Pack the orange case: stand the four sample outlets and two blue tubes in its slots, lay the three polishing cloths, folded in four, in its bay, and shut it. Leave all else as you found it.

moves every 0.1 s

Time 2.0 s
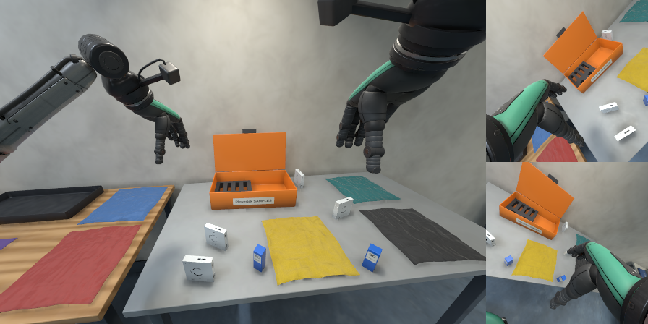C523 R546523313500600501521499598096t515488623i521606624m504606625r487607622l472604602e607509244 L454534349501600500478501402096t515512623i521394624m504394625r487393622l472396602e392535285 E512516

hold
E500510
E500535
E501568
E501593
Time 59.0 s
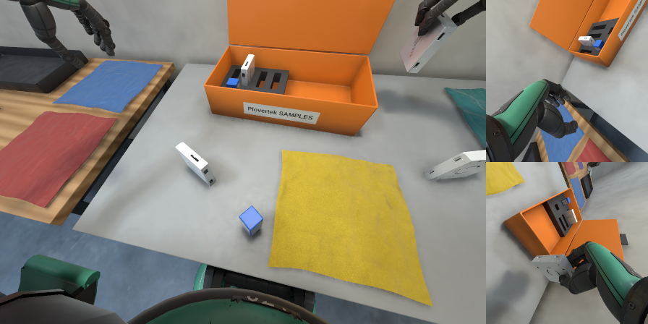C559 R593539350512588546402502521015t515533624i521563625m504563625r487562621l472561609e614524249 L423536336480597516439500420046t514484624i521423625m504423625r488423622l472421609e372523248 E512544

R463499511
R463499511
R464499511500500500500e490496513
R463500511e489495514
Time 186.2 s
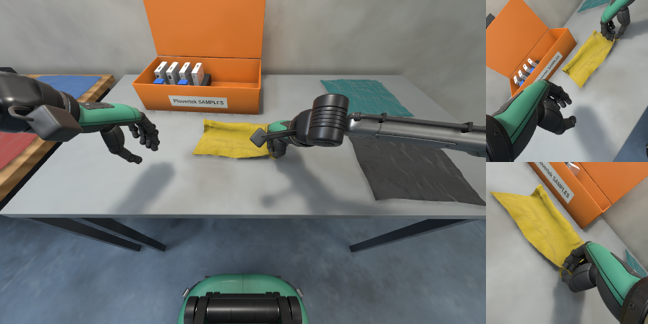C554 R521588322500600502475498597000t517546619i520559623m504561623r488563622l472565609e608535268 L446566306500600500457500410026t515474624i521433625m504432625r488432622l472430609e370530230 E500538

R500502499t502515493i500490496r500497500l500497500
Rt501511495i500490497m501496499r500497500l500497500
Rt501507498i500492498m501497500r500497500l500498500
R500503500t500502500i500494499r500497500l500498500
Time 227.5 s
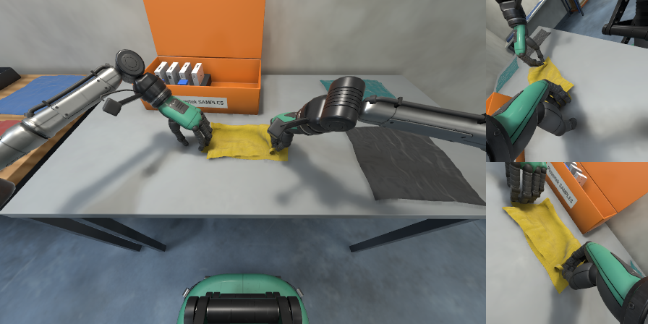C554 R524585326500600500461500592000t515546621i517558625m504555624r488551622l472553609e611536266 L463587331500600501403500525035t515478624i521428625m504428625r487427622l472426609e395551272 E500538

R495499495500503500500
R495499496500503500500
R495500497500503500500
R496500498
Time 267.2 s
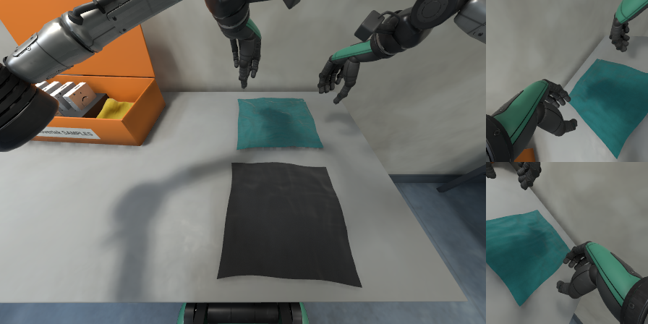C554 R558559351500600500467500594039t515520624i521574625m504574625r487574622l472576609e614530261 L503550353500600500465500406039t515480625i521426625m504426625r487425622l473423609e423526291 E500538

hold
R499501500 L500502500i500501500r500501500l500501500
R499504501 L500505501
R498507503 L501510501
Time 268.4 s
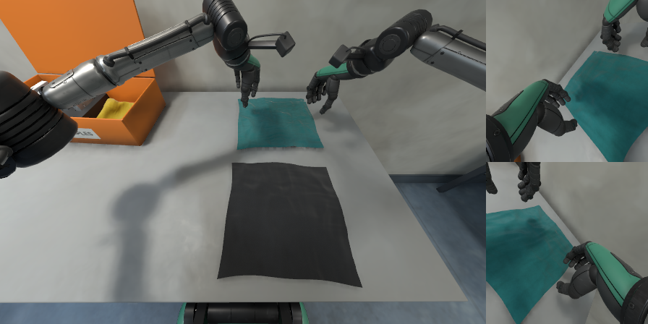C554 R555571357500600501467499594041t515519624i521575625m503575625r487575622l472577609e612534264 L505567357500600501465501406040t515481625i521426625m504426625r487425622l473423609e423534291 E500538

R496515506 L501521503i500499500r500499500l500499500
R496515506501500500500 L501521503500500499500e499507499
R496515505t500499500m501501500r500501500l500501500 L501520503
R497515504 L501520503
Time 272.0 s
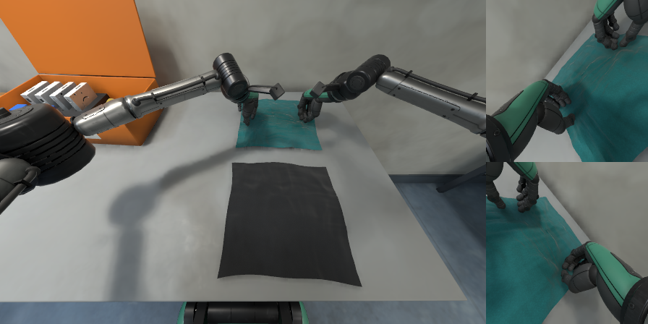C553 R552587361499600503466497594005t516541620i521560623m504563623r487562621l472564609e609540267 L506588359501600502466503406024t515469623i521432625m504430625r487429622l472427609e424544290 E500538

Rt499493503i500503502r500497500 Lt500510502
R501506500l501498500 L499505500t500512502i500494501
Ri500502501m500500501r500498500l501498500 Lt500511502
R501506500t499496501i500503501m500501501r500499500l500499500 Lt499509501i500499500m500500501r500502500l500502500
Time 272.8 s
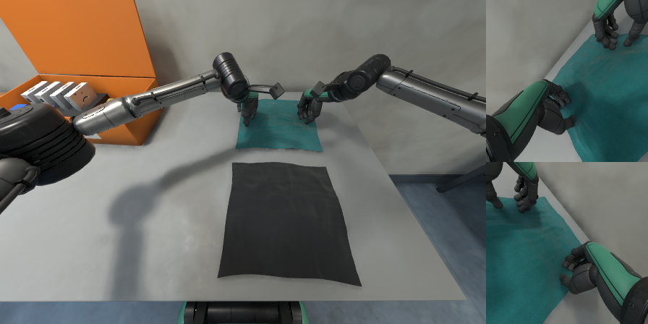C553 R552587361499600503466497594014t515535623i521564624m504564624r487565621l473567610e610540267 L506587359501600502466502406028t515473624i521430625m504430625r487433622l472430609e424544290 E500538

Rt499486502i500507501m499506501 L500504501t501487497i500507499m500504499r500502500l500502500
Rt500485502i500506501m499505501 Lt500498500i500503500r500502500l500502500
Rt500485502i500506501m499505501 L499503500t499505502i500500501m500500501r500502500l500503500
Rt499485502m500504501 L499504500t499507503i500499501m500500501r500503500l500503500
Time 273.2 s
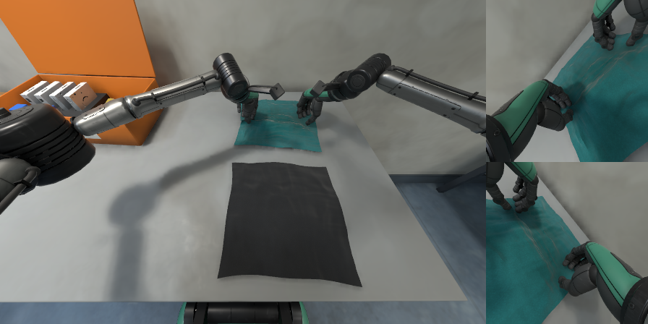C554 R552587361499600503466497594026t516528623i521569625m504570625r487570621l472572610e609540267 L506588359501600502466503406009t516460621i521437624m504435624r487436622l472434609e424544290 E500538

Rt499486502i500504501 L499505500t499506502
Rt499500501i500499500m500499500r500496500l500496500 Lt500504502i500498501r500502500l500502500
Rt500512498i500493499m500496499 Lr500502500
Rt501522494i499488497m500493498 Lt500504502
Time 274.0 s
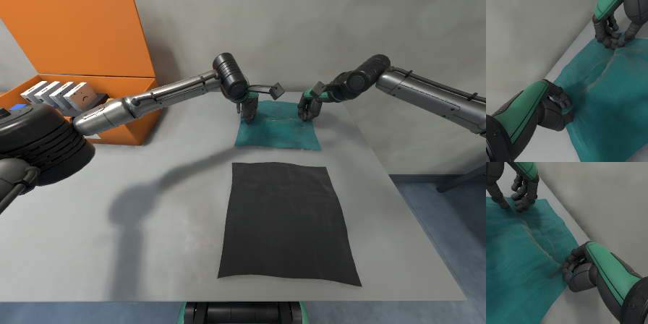C554 R552587361499600503466497594000t517547618i520560623m504562623r487564621l472566610e609540267 L506588359501600502466503406013t516464623i521437625m504435625r487439622l472437609e424544290 E500538

R501505500t499493503i500501501r500497500l500497500 Lt499509502m500498501r500493500l500493500
Rt499493503m500500501r500497500l500497500 Lt499510502i500496501l500496500
Rt499493502i500502501r500497500l500497500 Lt500511501
Rt499494502m500501501 Lt500511501
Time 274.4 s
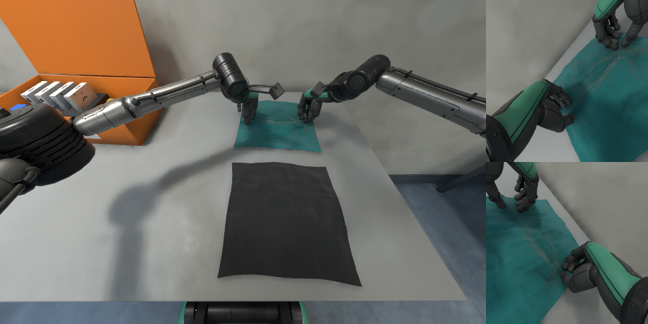C553 R552587361499600503466497594006t516540622i520559623m504562624r487560621l472562610e609540267 L506587359501600502466503406020t515469624i521434625m504434625r487433622l472431609e424544290 E500538

Rt499495502i501503502 Lt500510501i500498500
Rt500495502r500501500 Lt500499501i500501500m500501500r500506500l500505500
Rt500493502i500504501m500502501r500503500l500503500 Lt501487497i500507498m500504498l500506500
Rt500492502i500505501m500502501r500505500l500505500 Lt502475492i499513496m500507497r500505500
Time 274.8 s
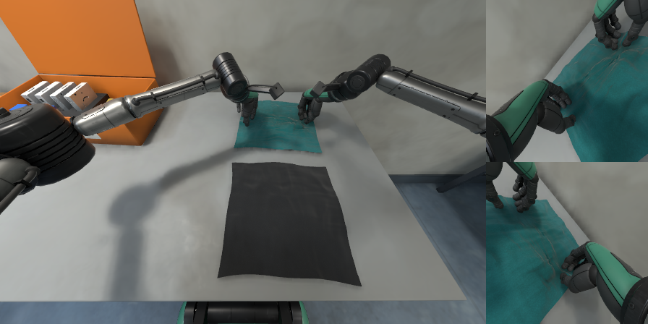C553 R552587361499600503466497594009t516537623i521560624m504563624r487560621l472562610e609540267 L505587359501600502466502406020t515470624i521435625m504435625r487437622l472435609e424544290 E500538

Rt499492502r500505500l500506500 L500505501t503470488i499515495m500508497
Rt500494502i500502501m500500501r500501500l500502500 Lt503478490i499512496m500506498r500502500l500501500
R501506499t500496502i500502501m500501501r500498500l500498500 L500503500t502484492i500510497m500504499r500502500l500502500
Rt500503500i500499500m500499500r500495500l500495500 L500504501t502487494i500510497r500503500l500503500
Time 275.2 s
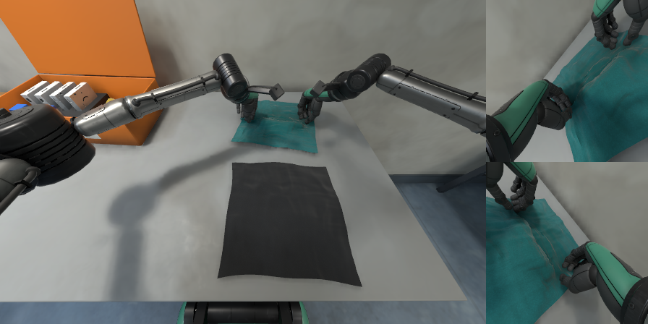C553 R552587361499600503466497594013t515535623i521563625m504563625r487563621l472566610e609540267 L506588359501600502466502406000t516455620i520441623m504441623r487440622l472437609e424544290 E500538

R501506499t501509497i500495499m500497499l500495500 Lt501491496i500508498m500502500r500503500l500503500
Rt501507498i500496499r500497500 L500505501t500496500i500505500m500501501
Rt500502500i500499500m500499500 Lt500500501i500503500m500500501r500502500l500502500
Rt500505499i500497500m500499500r500499500 Lt500497499i500504499m500501500
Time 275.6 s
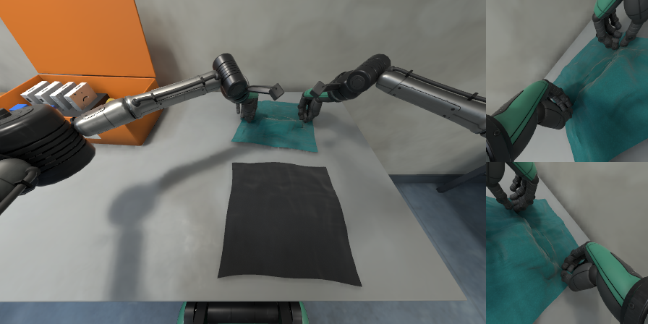C553 R552587361499600503466497594003t516542622i521559624m504561624r487559621l472561610e610540267 L506588359501600503466503406000t516456621i521442624m504442624r487443622l472441609e424544290 E500538

Rt501512495i500493498m500496499r500499500l501499500 Lt500498500i500503500m500501501r500502500l500502500
Rt503521490i499488496m500493498r500498500l501498500 Lt501492497i500506498m500503499l500502500
Rt503519490i499488495 Lt502483492i499511496m500505498
R502506500t503519490i499486495m500494498r500498500l500498500 Lt503477488i499514494m500507497r500501500
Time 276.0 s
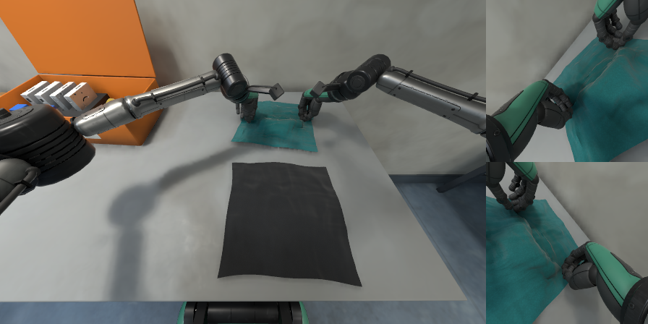C553 R552587361499600503466497594000t516548620i521558624m504558624r487557621l473559610e610540267 L506588359501600503466503406000t516456621i521443624m504443624r487444622l472443609e424544290 E500538

R502506500t503518490i500485494 L500505500t503477488i499515494
Rm500493497r500498500 Lt503477488m501506498r500501500l500501500
Rt503518490i499484494l500498500 Lt503476488i500516494r500501500
Rt503518490r500498500 Li500517494m501506498r500501500l500501500
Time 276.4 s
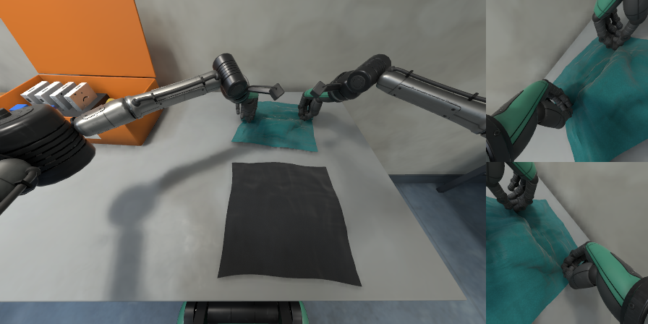C553 R552587361499600503466497594000t516550619i522558624m504556624r487555621l473557610e610540267 L506588359501600503466503406000t516455621i521442624m504445624r487446622l472444609e424544290 E500538

Rt503519490 Lt503476487r500502500l500501500
Ri499484493m501494497 L500506500t502476487i498518493m500506497l500502500
Ri499483493m501493497l500499500 Lt502475487m500506498
Rt504519489r500499500 Li498519493
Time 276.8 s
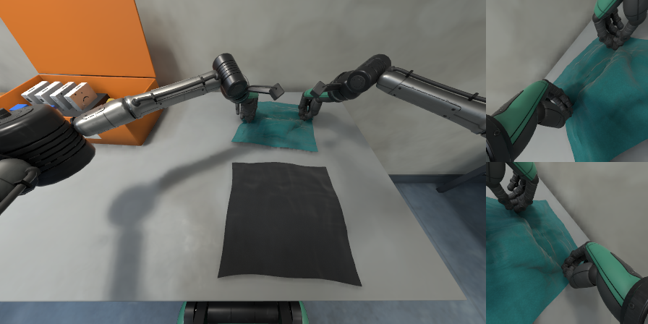C553 R552587361499600503466497594000t515551619i520558625m504556624r487554621l473556610e610540267 L506588359501600503466503406000t516455621i520442625m504447623r487447622l472446609e424544290 E500538

Lr500501500
Rt504520489 Lt503474486m501506497l500501500
Li500520492r500502500
Lt504473486l500501500
Ri500482493m501492497l500499500 Lm501506497
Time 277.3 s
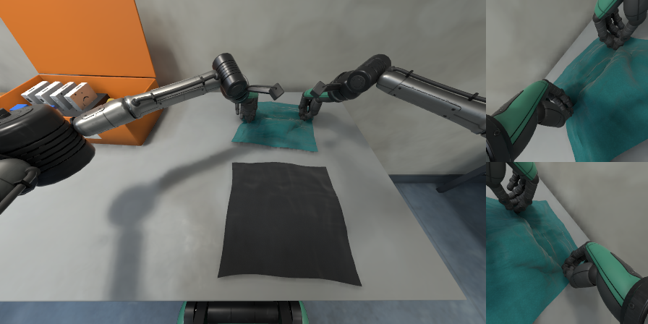C553 R552587361499600503466497594000t515551620i520558625m504556624r487553621l472555610e610540267 L506587359501600503466503406000t518455622i523443626m504449623r487449622l472447609e424544290 E500538

Lt502473485l500501500
Rr500499500 Lt501473485
Rt504521488i500482492 Lm500504498
R501502501499500500500t504518490i500483493
R501504500t502506497i500490496m500496498r500502500l500502500
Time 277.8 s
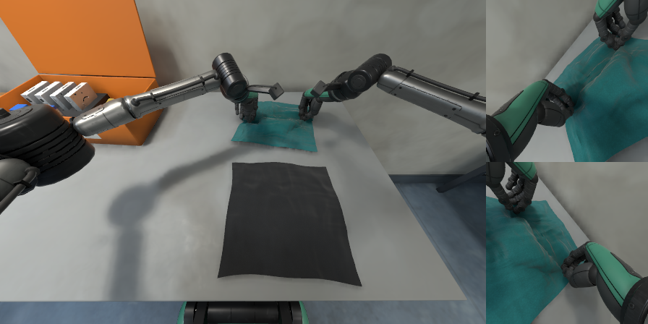C553 R553587361499600503466497594000t516550620i522557625m504555625r487552621l472554610e610540267 L505587359501600503466503406000t519455622i524443626m504450622r487450622l472448609e424544290 E500538

Rt500492503i499497499m499500500r500505500l500504500 Lr500501500
R501502500499500499500t499487504i499500500m500501501l500505500
R501500500t500485504m500502501r500504500
R501497500t500487503
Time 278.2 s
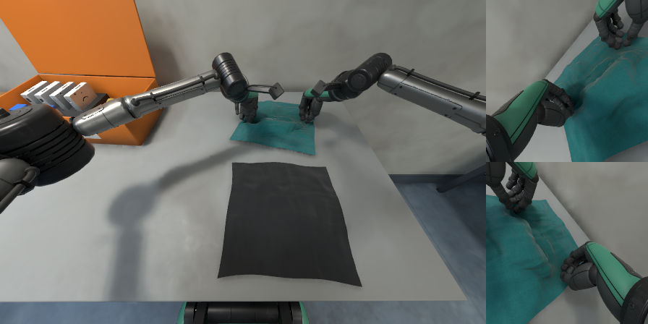C554 R553587360500600502466498594004t515537624i521557625m504557625r487557621l472559610e610540267 L505587359501600503466503406000t519455622i525443626m504450622r487451622l472448609e424544290 E500538

R500495500t500486502i500506501m500506500r500506500l500505500
R500494500t500488500i500510500m500510500r500509500l501507500
R499496498t500498499i500505500m500505500r500504500l500505500
R499498496t500497499i500506500m500507500r500506500l500507500
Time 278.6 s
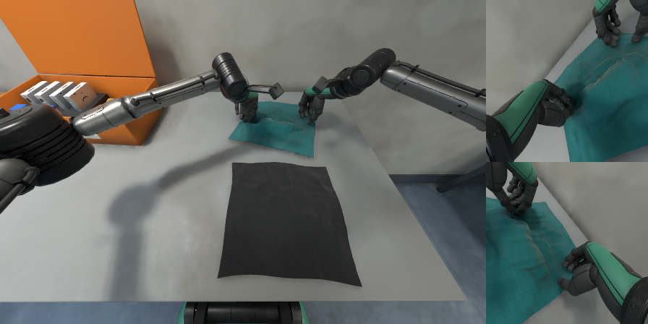C554 R552584360500600502466498594022t515527624i521564625m504564625r487564621l473566610e610539266 L505587359501600503466503406000t519455622i525443626m504450622r487451622l472448609e423544290 E500538

R499499495499501500500t500499500i500504500m500504500
R499500495
R498501495499501500500
R498502494499501500500
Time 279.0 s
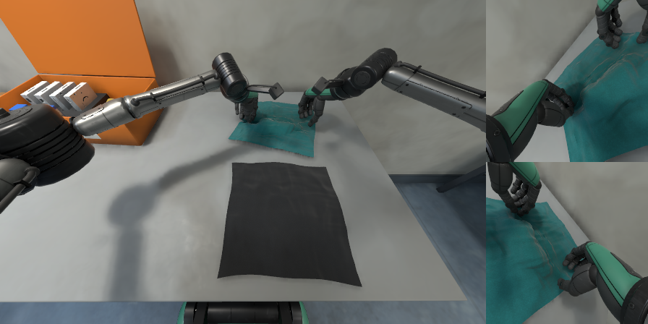C553 R552584357500600501468499595028t515525625i521568625m504568625r487568621l473570610e611539265 L505587359501600503466503406000t519455622i525443626m504450622r487451622l472448609e423544290 E500538

R499502495499502500500
R499502495
R499502497499501499500
R499501498
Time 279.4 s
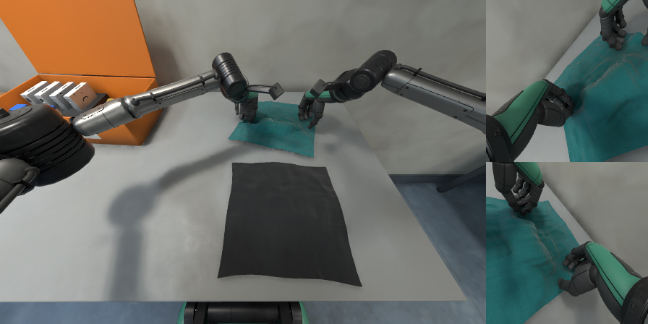C553 R551585355500600500469500595028t515525625i521568625m504568625r487568621l473570610e611539265 L505587359501600503466503406000t519455622i525443626m504450622r487451622l472448609e423544290 E500538

R499501499
hold
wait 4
R500501502
hold
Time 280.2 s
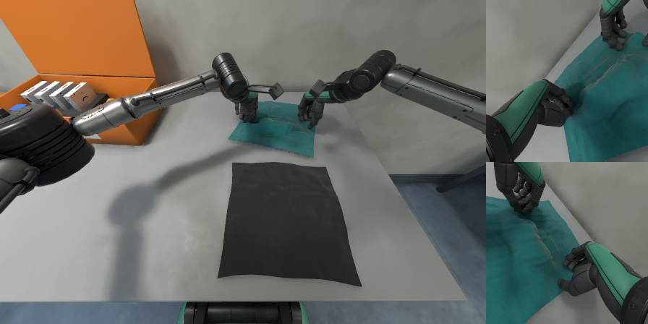C553 R551585355501600500469500595028t515525625i521568625m504568625r487568621l473570610e611539265 L505587359501600503466503406000t519455622i525443626m504450622r487451622l472448609e423544290 E500538

R500501502
hold
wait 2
R500501499t500501500i500499500m500499500
R499501498500501500500
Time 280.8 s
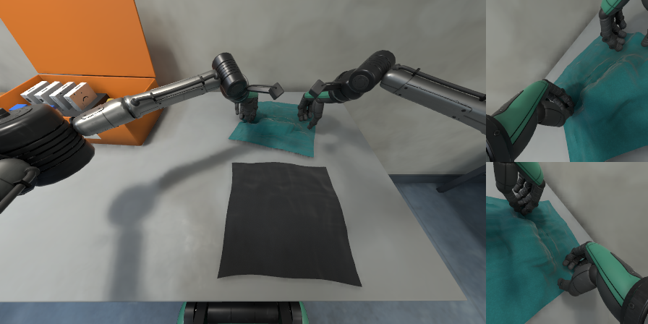C554 R551585355501600500470500595027t515526625i521568625m504568625r487568621l473570610e611539265 L505587359501600503466503406000t519455622i525443626m504450622r487451622l472448609e423544290 E500538

R499500495500502501500
R498500494500503501500t500499500i500501500m500501500
R498500493t500499500i500501500m500501500
R497500493500502500500
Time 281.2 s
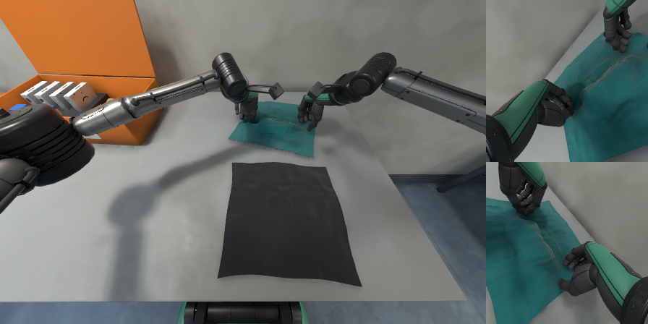C553 R550585352500600500472500596028t515525625i521568625m504568625r487568621l473570610e612539264 L505587359501600503466503406000t519455622i525443626m504450622r487451622l472448609e423544290 E500538

R499500495500502500500
R499500497500502500500
hold
hold
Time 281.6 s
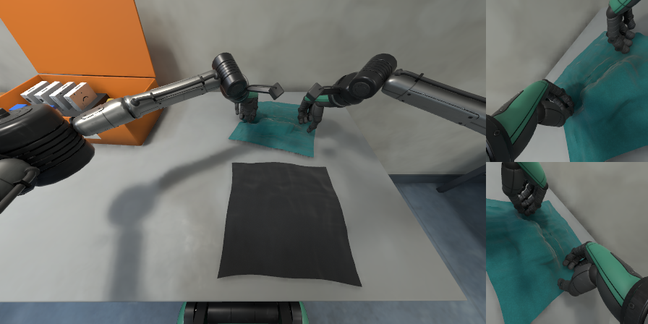C553 R550585351500600501475499597028t515525625i521568625m504568625r487568621l473570610e613539263 L505587359501600503466503406000t519455622i525443626m504450622r487451622l472448609e423544290 E500538

hold
R500501500
R500503500
R500504500
R500505501
R500504501
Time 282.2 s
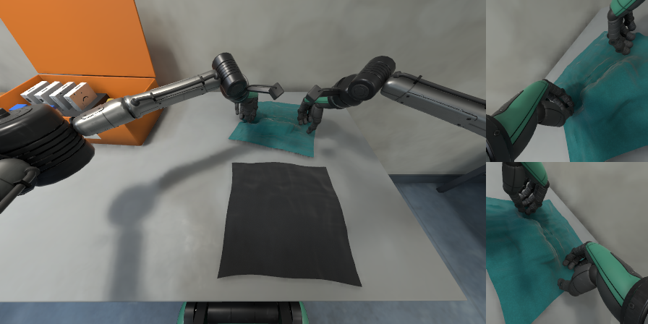C553 R550586351500600501475499597028t515525625i521568625m504568625r487568621l473570610e613540263 L505587359501600503466503406000t519455622i525443626m504450622r487451622l472448609e423544290 E500538

R500504501
R500504501
R500504501
R501505501
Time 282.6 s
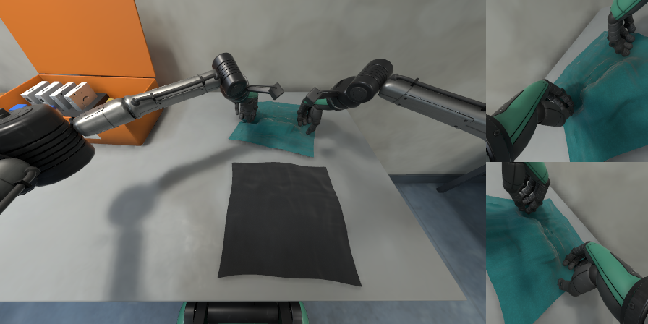C553 R550587351500600501475499597029t515525625i521568625m504568625r487568621l473570610e613540263 L505587359501600503466503406000t519455622i525442626m504450622r487451622l472448609e424544290 E500538

hold
hold
Rt500501499
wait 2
Rt500501500
Rt500503500i500499500m500499500r500496500l500496500
Rt501509498i500496499m500498499r500495500l500495500
Rt501515496i500492498m500496499
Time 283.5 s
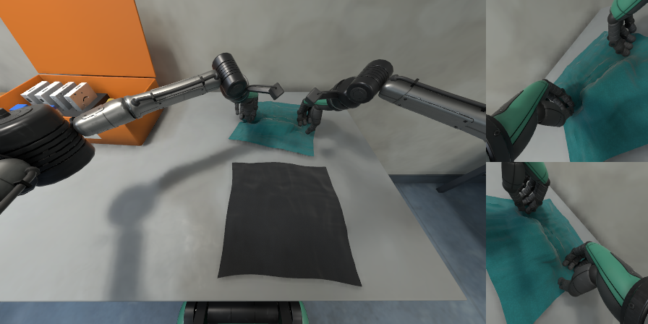C553 R550587351500600501475499597023t515528623i521567625m504567625r487565621l472567610e613540263 L505587359501600503466503406000t519455622i525442626m504450622r487451622l472448609e424544290 E500538

Rt501511497i500494499r500497500l500497500
R500504500t500503500i500498500
Rt499489504i500506502m500503502r500504500l500504500
hold
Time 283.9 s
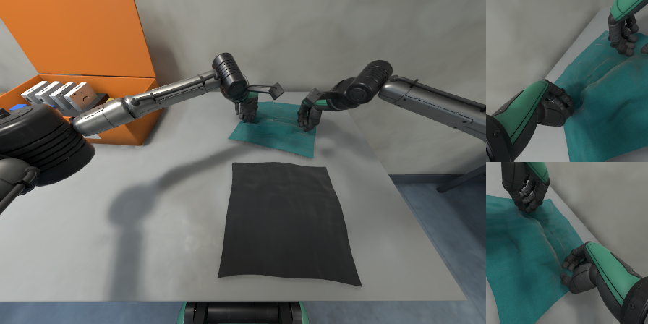C553 R550587351500600501475499597012t516535622i521561624m504564624r487563621l472565610e613540263 L505587359501600503466503406000t519455622i525442626m504450622r487451622l472448609e424544290 E500538

Rt499494502r500501500l500502500
R501505500t500500501i500502501m500501501r500496500l500496500
Rt500506499i500498500m500499500r500494500l500494500
Rt501511497i500495499m500497499
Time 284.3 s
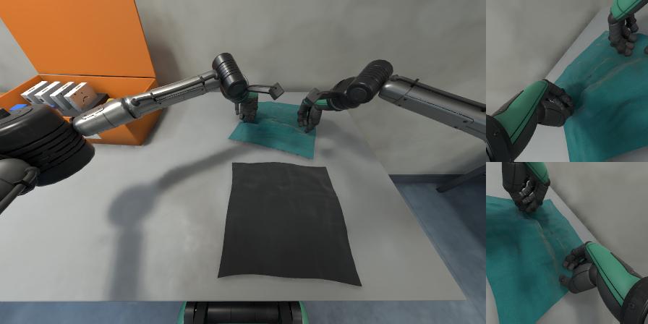C553 R550587351500600501475499597016t515534624i521564625m504565625r487563621l472566610e613540263 L505587359501600503466503406000t519455622i525442626m504450622r487451622l472448609e424544290 E500538

Rt500507498r500497500l500497500
Rt501510496i500494498m500496499
Rl500498500
Rt502515493i499491497m500495499r500499500
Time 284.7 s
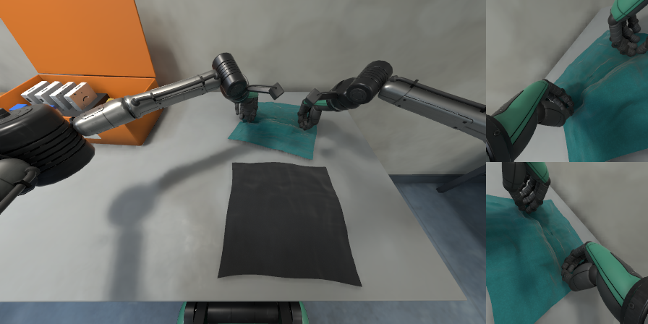C553 R550587351499600501475499597000t516545620i521558623m504560623r487560621l472562610e613540263 L505587359501600503466503406000t519455622i525442626m504450622r487451622l472448609e424544290 E500538

R501504500t502518491i499489496m500495498
R501505500m500495499r500499500
Rt502512494i500490497r500498500l500499500
Rt500485506i501502502m500503503r501500500l500500499
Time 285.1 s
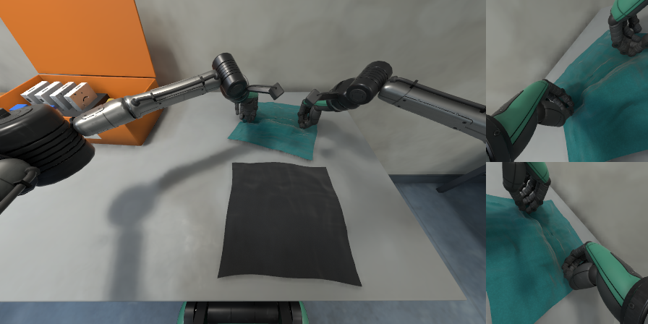C553 R550587351499600501475499597000t515550618i521557623m504555623r487558621l472560610e613540263 L505587359501600503466503406000t519455622i525442626m504450622r487451622l472448609e424544290 E500538

Rr500501500
Ri500501502r500501500l500501500
Rt500495502i500503502
Rt500497501i500499501m500500501r500498500l500498500
R501506500t500505499m500499500r500495500l500495500
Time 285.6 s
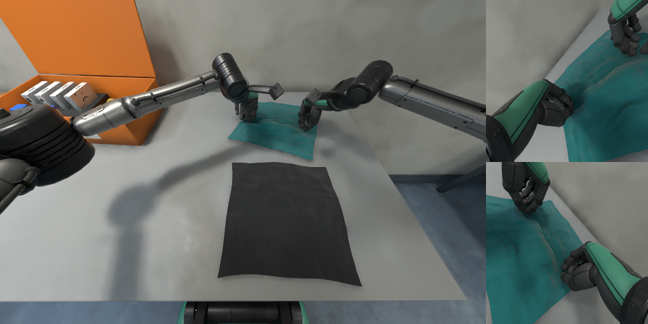C553 R550587351499600501475498597003t515539623i521556625m504557625r487559621l472560609e613540263 L505587359501600503466503406000t519455622i525442626m504450622r487451622l472448609e424544290 E500538

R501505500t502517493i499493497m500496498
Rt504528487i499487494m500493497r500496500
R501505500t504525487i499487494m500493497l501498500
Rt504522488
